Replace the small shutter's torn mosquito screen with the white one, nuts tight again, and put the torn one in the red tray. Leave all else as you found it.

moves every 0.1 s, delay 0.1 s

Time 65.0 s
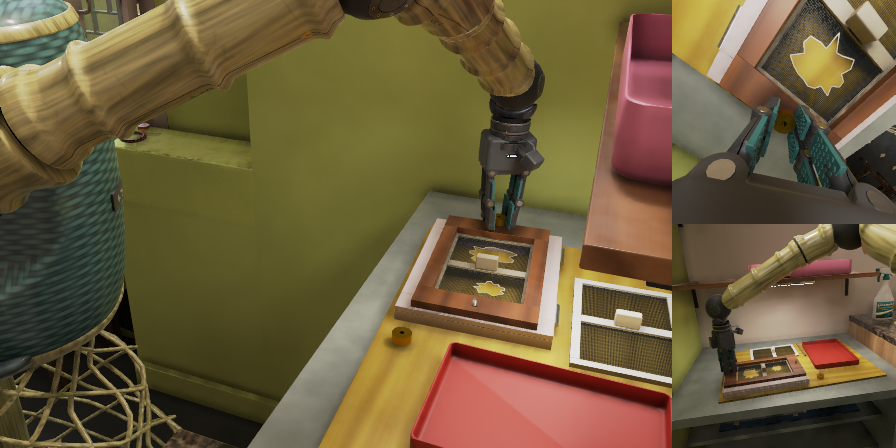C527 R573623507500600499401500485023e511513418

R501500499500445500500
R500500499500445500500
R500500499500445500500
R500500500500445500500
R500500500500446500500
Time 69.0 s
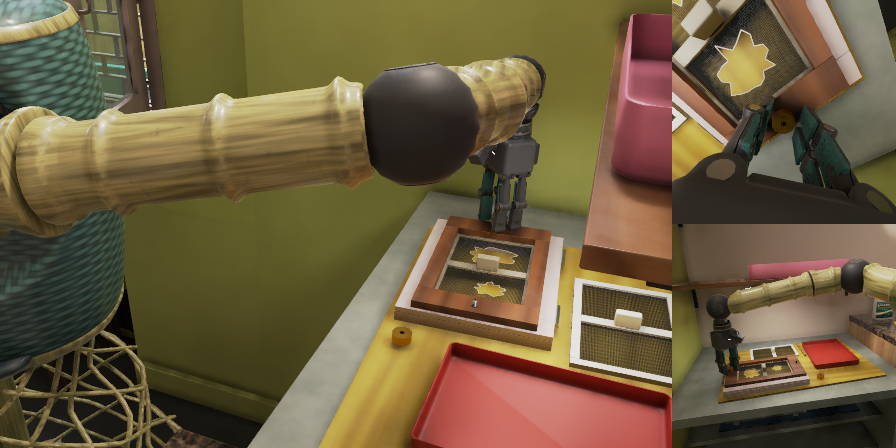C527 R573623507500600500482500598036e521547399

R500499500500552500500
R499499501500553500500
R500499500500553500500
R500499499500552500500
R500500500500552500500
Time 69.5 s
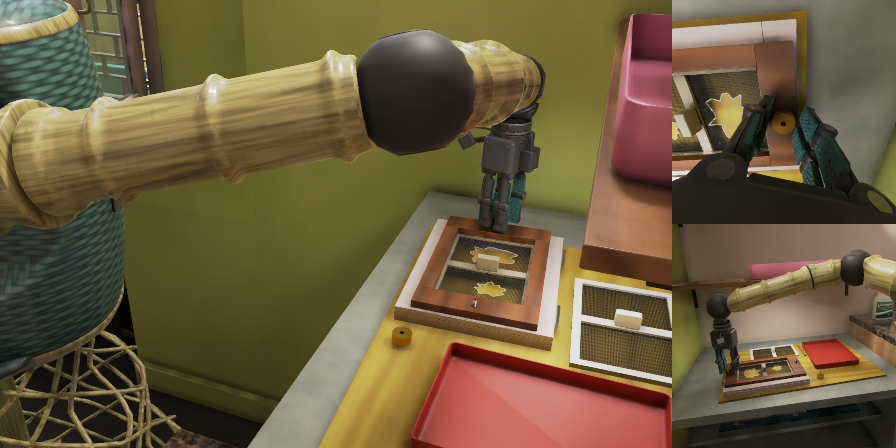C527 R573623507500600500572500570036e520540401

R500500501500552500500
R500499501500553500500
R499499500500552500500
R499499500500552500500
R500499500500552500500
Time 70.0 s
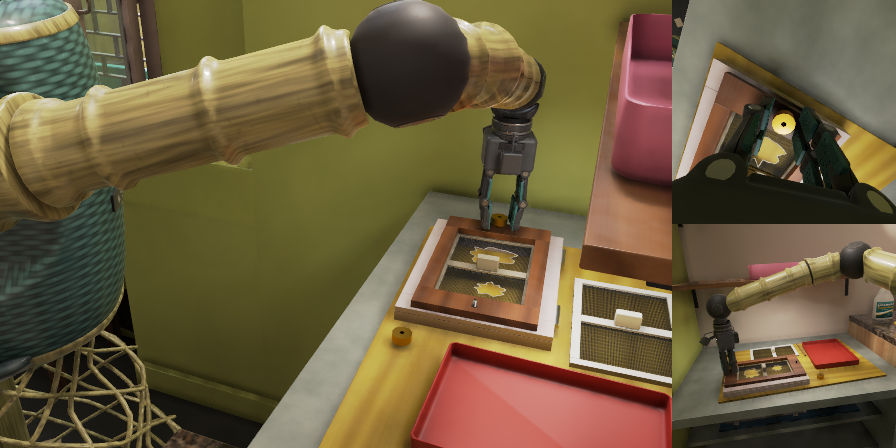C527 R573623506500600500596500470036e518532404

R500500500500552500500
R500499500500552500500
R499500500500553499500
R499499501500554499500
R500499501500555500500
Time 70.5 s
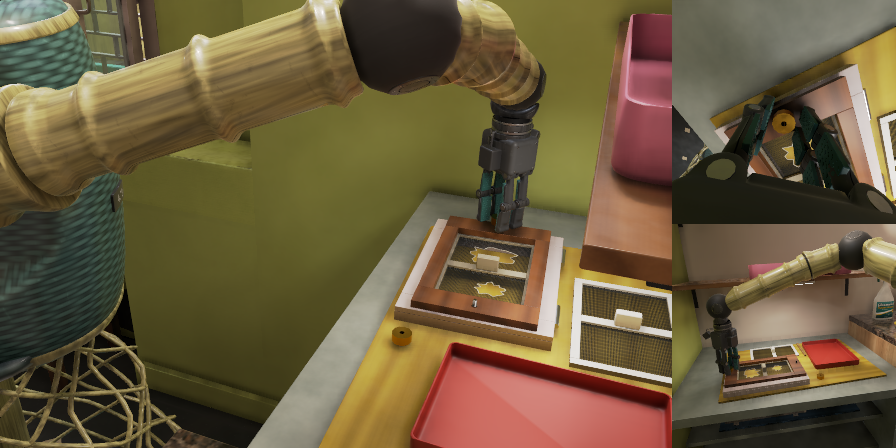C527 R573623506500600500538500407036e517526407

R500499500500555500500
R500500500500555500500e492480514
R499499500500555500500
R500499501500555500500
R500499501500555500500
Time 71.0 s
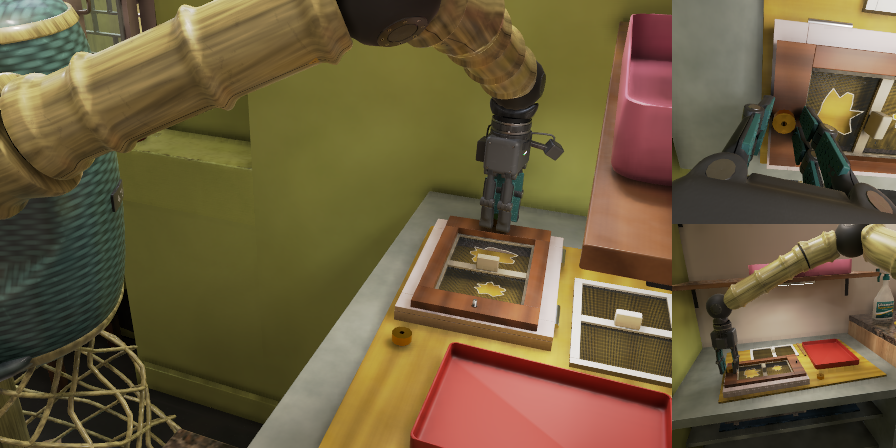C527 R573623506500600500440500420036e513516414

R500500500500555500500
R499499500500554500500
R499499500500546500500
R500499500500526500500
R500500500
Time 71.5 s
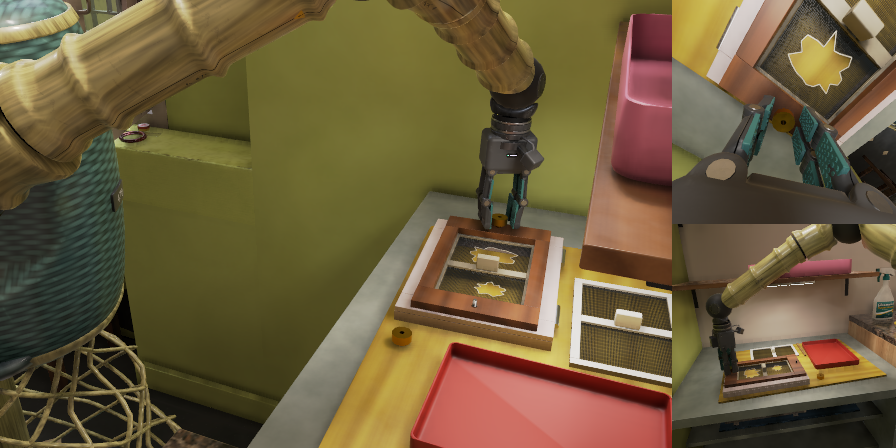C527 R573623506500600500400500505036e508507423

hold
R500500501500499500477
hold
hold
hold
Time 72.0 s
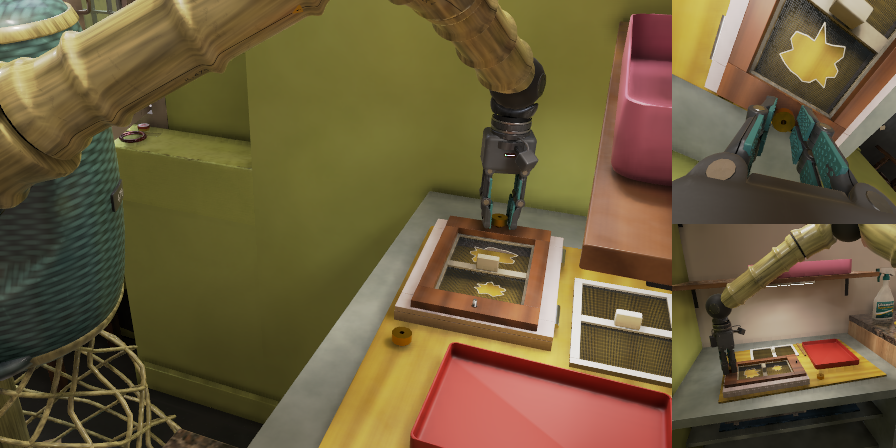C527 R573623506500600500401500512024e508507423

R499500501500491500500
R499500501500471500500e504507491
R500500500500453500500
R500500500500446500500
R500500500500445500500
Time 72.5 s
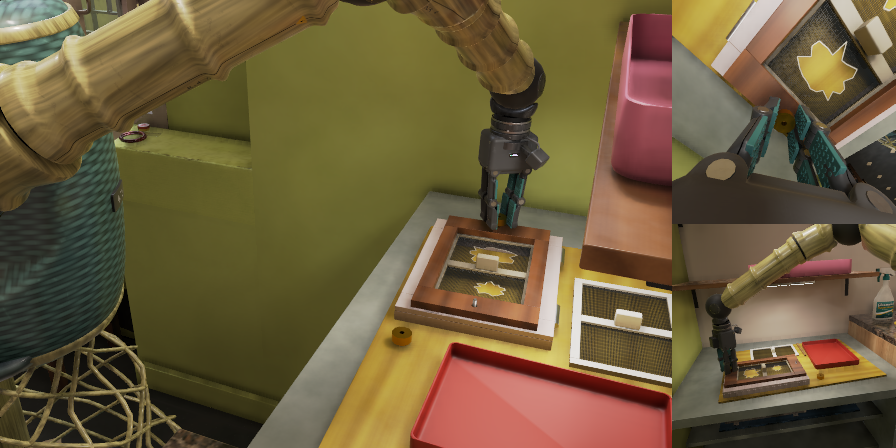C527 R573623506500600499404500473023e510510420

R500500500501444500500
R500500499501445500500
R500500499500445500500
R500500499500445500500
R500500499500445500500
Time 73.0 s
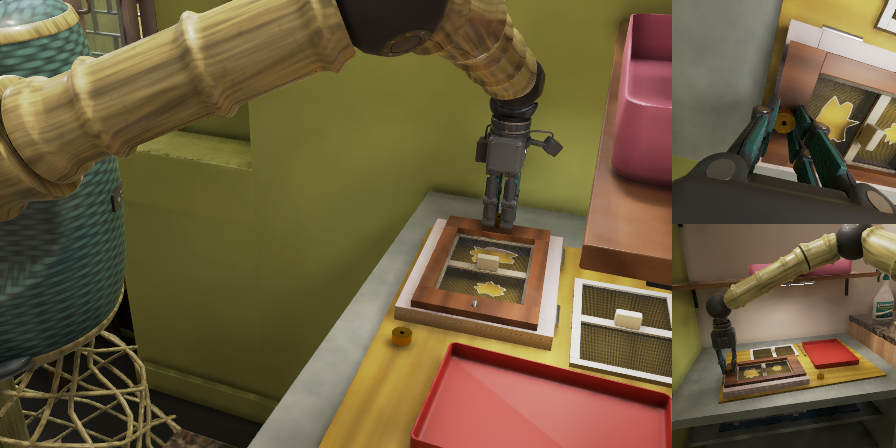C527 R573623506500600500473500404023e514520411

R500500499500445500500
R500500499500446500500
R500500499500448500500
R500500500500448500500
R500500500500447500500
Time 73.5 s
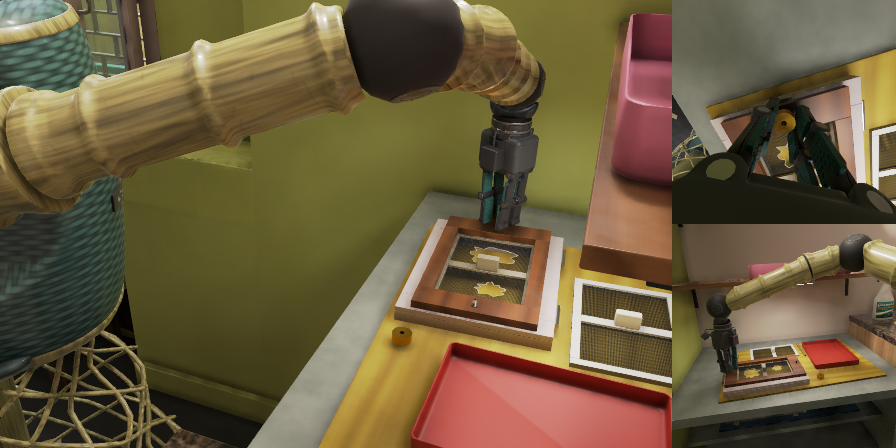C527 R573622506500600500567500426023e518530405

R499500500500447500500
R499500500500448500500
R499500500500448500500
R499500500500448500500
R499500500500448500500
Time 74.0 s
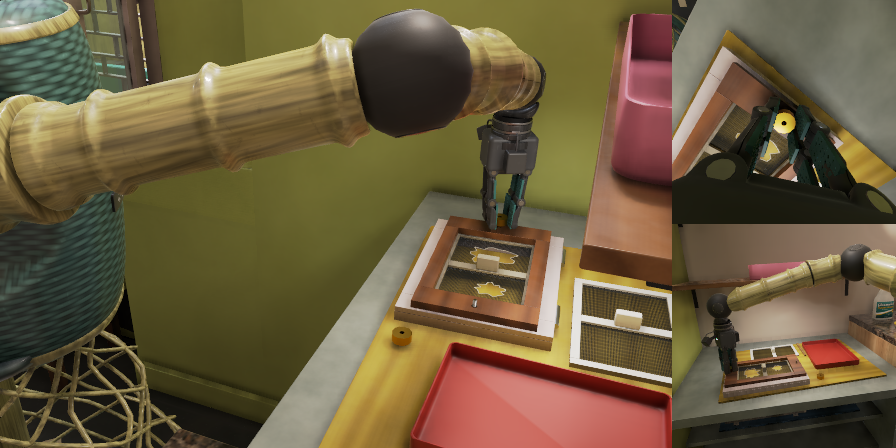C527 R573622506500600500599500515023e519537401

R499500500500447500500
R499500500500447500500
R499500500500447500500
R499501500500448500500
R500501499500448500500
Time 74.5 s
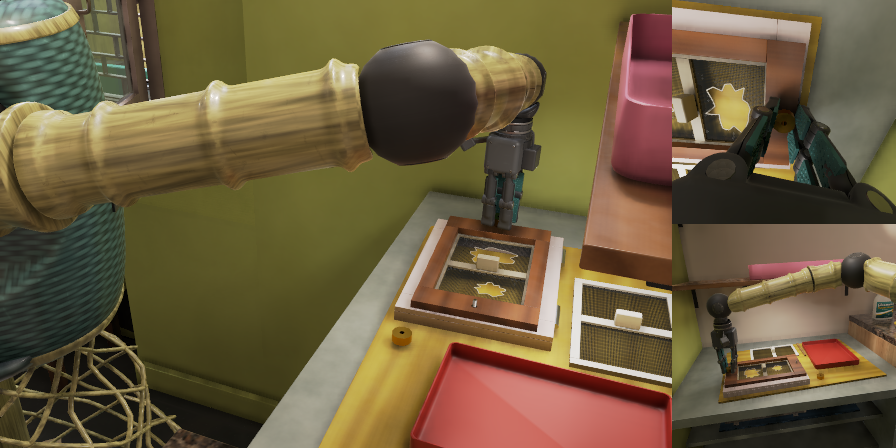C527 R573622506500600500543500590023e521543400

R500501499500448500500
R500501499500447500500
R499501499500447500500
R499501499500447500500e503522495
R500501499500458500500
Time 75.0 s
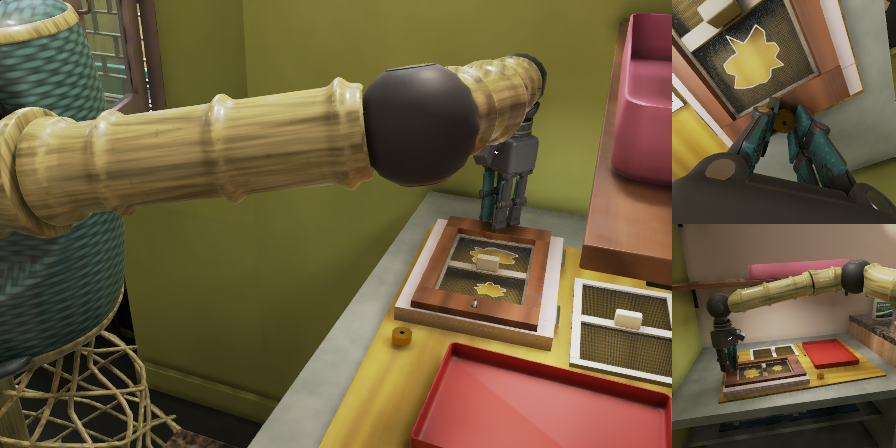C527 R573622506500600500449500586023e521548398

R500501499500478500500e501511497
hold
hold
R500501500500500500513
hold
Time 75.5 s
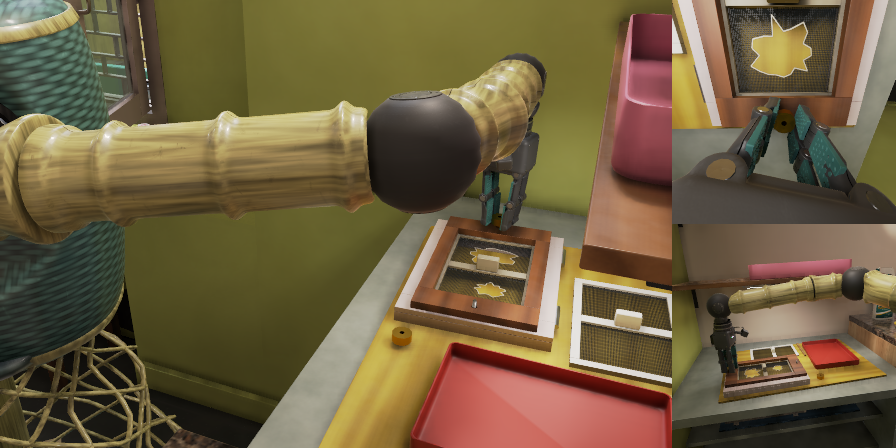C527 R573622506500600500420500560023e522554397

hold
R499500501
R499499501500503500500
R500499501500520500500
R500500500500539500500
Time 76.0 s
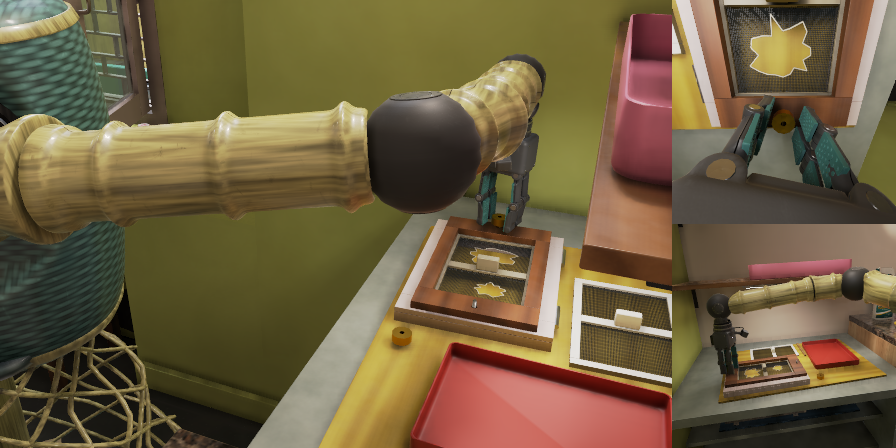C527 R573622506500600500421500561036e522554397

R500500500500549500500
R500499500500551500500
R500499500500551500500
R500500500500551500500
R500500500500552500500e499496500
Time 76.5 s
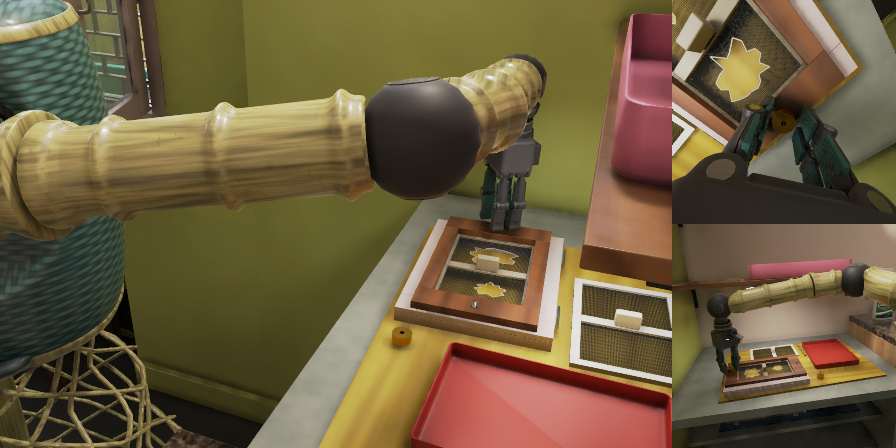C527 R573622506500600500494500600036e522550398

R500499500500552500500
R500499500500551500500
R500499500500551500500
R499500500500551500500
R499500500500551500500
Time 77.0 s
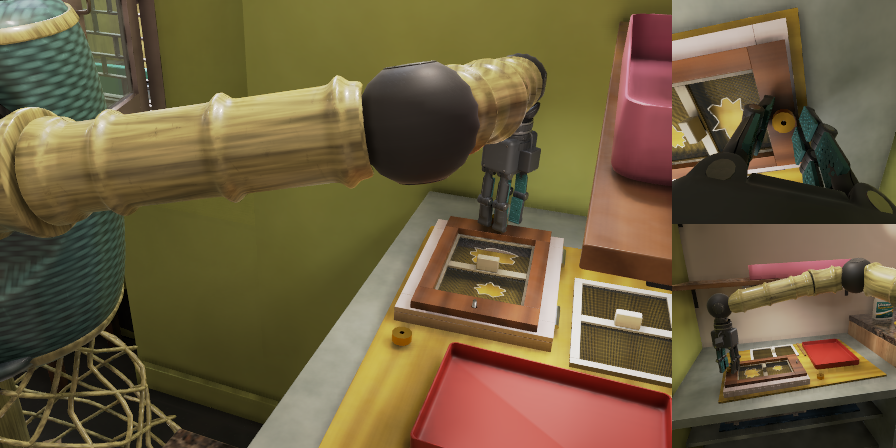C527 R573622506500600500578500562036e521546399

R500499501500551500500
R500499501500552500500
R500500500500551500500
R500500500500551500500
R499500500500551500500
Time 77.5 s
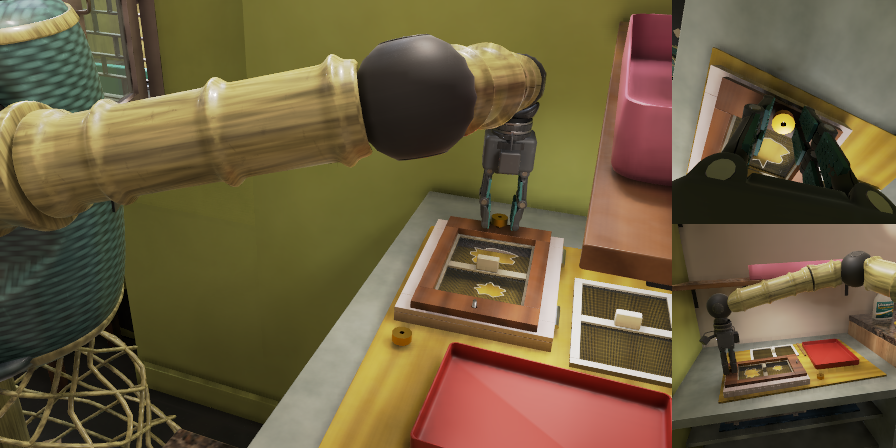C527 R573622506500600500596500472036e520541400

R500499500500551500500e498491502
R500499500500552500500
R500499500500553500500
R499500500500553500500
R499499501500553500500
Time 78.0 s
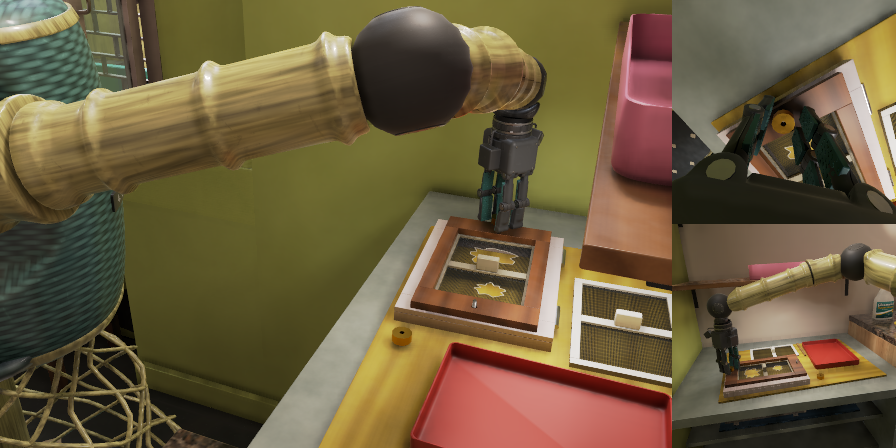C527 R573623506500600500521500402036e519534403

R500499500500553500500
R500500500500554500500
R500499500500554500500
R500500501500554500500
R500499501500550500500
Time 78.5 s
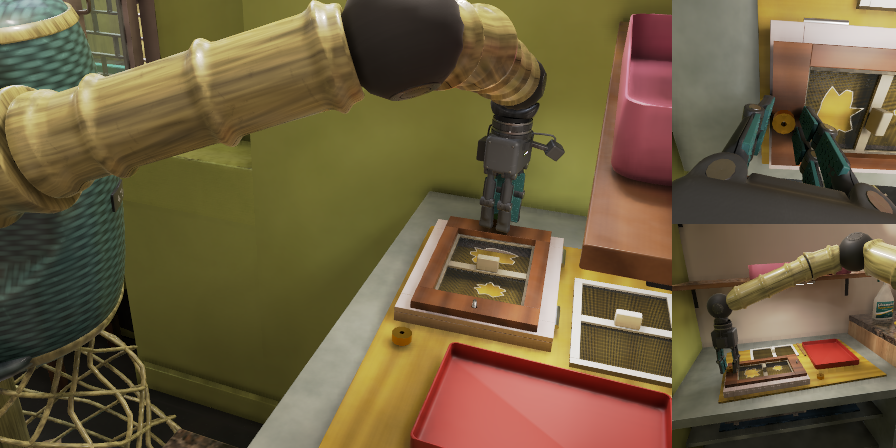C527 R573623506500600500437500422036e517527406

R499499500500532500500
R500499499500512500500
hold
R500501500500500500477
hold
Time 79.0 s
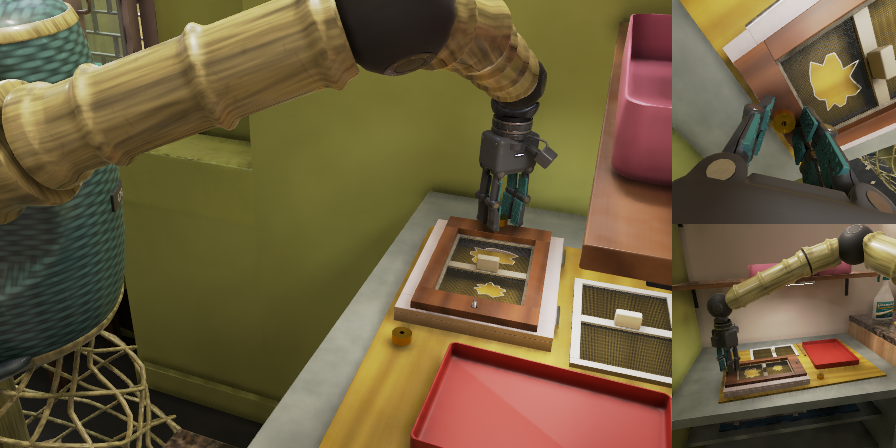C527 R573622506500600500408500461036e515523408

hold
hold
R500499501500496500500
R500499500500478500500
R500499500500459500500
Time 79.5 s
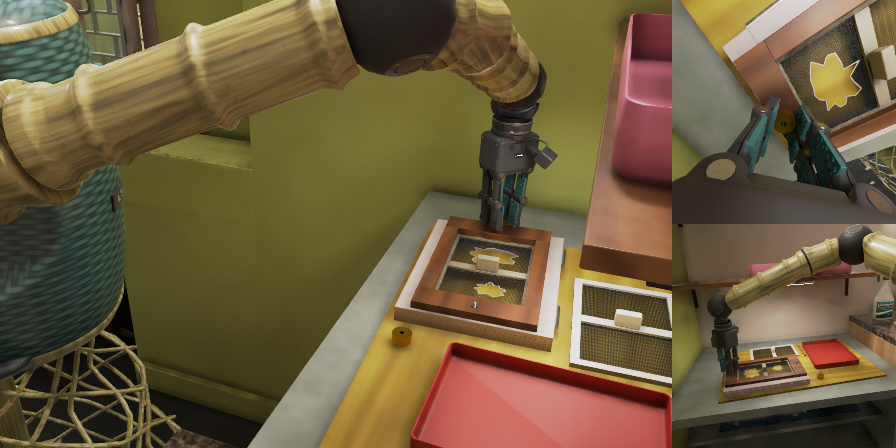C527 R573623506500600500409500459023e516523408

R500499500500451500500
R500499500500449500500
R500500500500448500500
R500500500500449500500
R500500500500449500500
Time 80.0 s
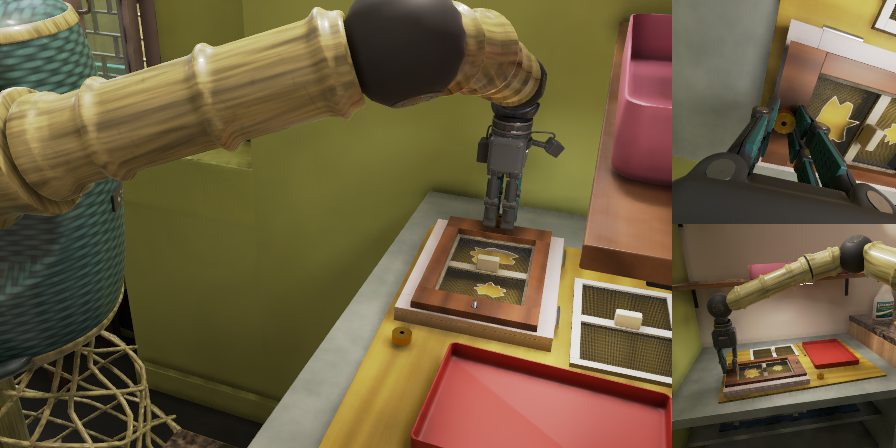C527 R573622506500600500472500404023e518531404

R500500500500449500500
R500500500500449499500
R500500500500449499500
R500500500500448500500
R500500500500448500500
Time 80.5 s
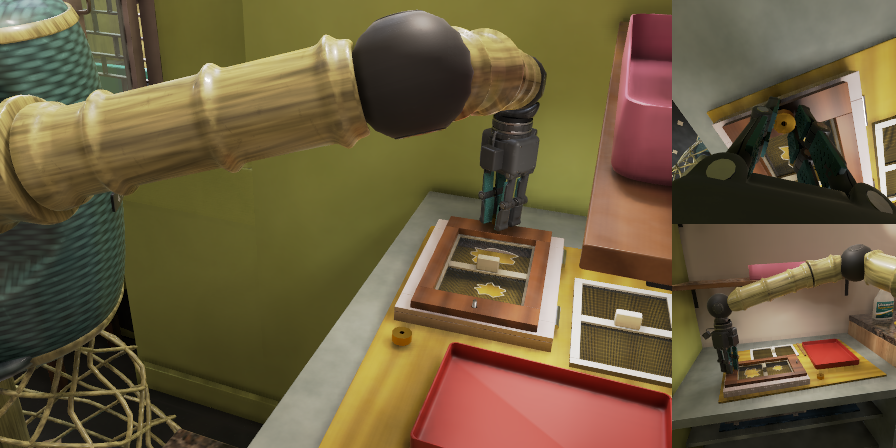C527 R573622506500600500562500421023e519537401

R500500500500449500500
R500500500500449500500
R500500500500449500500e502513495
R499500500500449500500
R499500500500448500500
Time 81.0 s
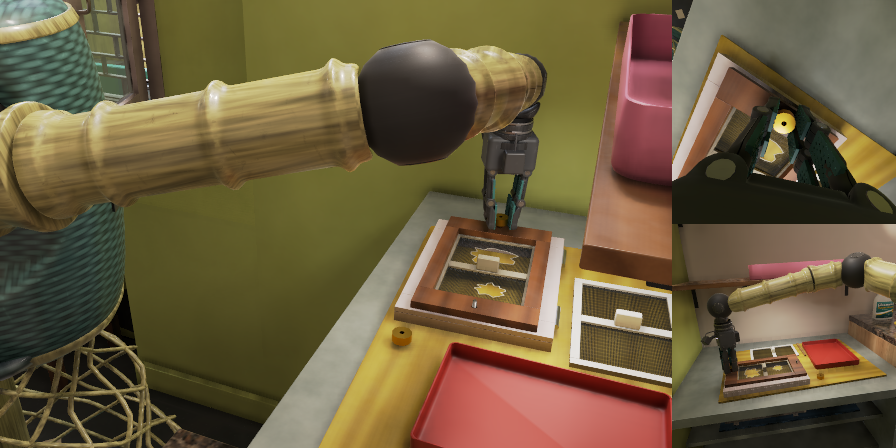C527 R573622506500600500600500505023e521543399

R499500500500448500500
R499500500500448500500
R499500500500449500500
R499500500500449500500
R499500500500449500500
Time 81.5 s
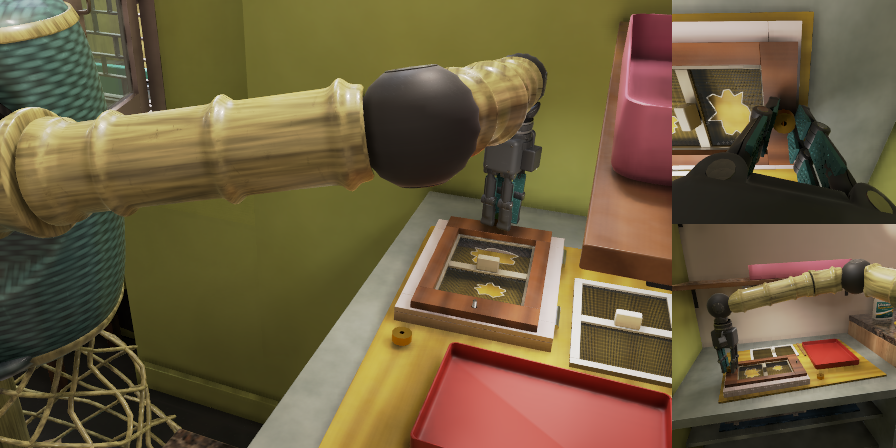C527 R573622506500600500553500585023e521548398

R499500500500449500500
R499500500500450500500
R500499500500462500500
R500498500500474500500e501507499
R499498501500480500500
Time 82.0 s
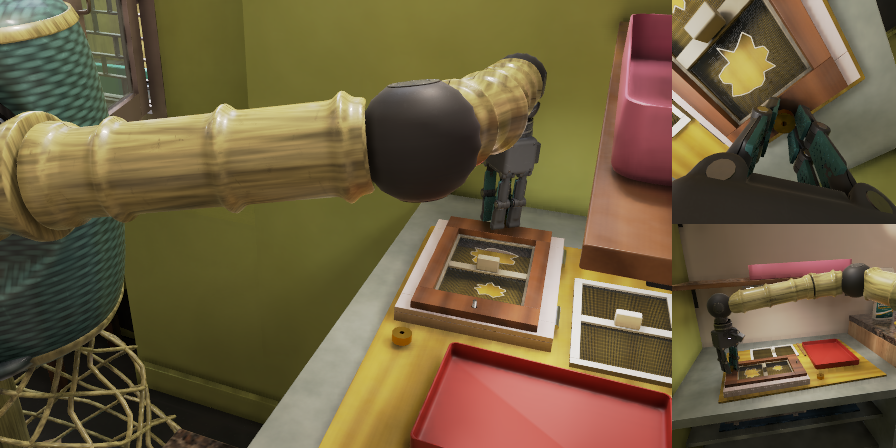C527 R573622506500600500468500595023e522551397

R500498500500483500500
R500498500500490500500
hold
R499499500500499500500
hold
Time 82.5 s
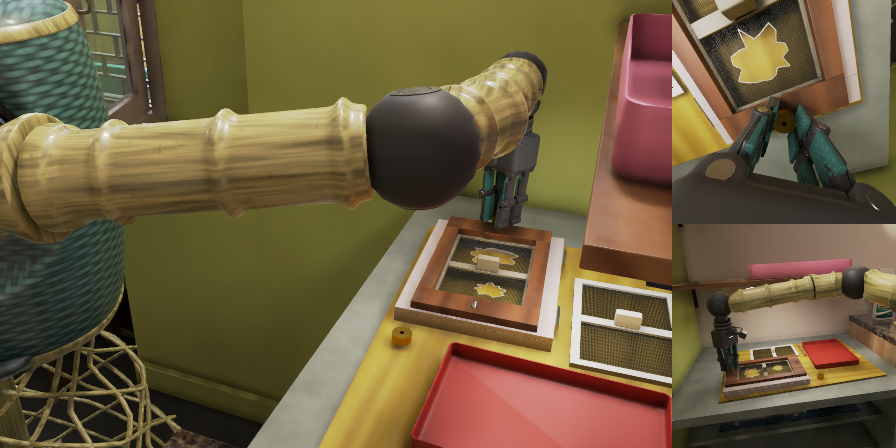C527 R573621506500600500446500584023e522553397

R500499500
R500499500
R500496500
R500491501500501500500
R502487505500506500500
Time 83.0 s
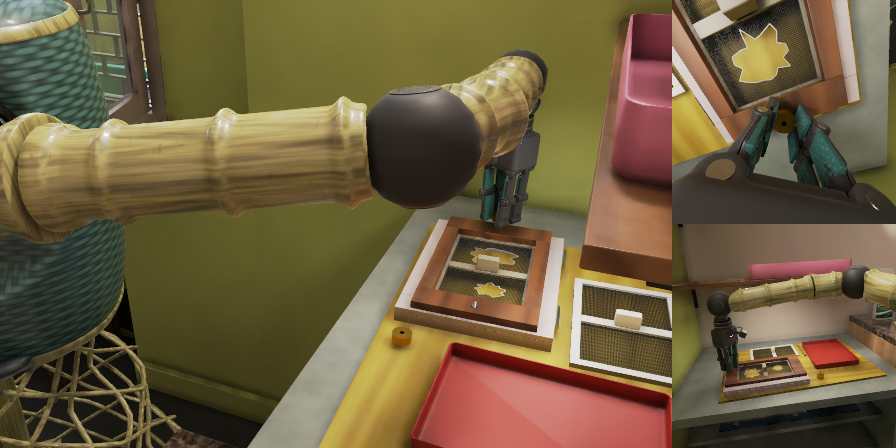C527 R573620506500600500446500584023e522552397

R504487511500512500500
R508492522500522500500
R511498532500531500500
R513501537499537500500
R514504537500537499500
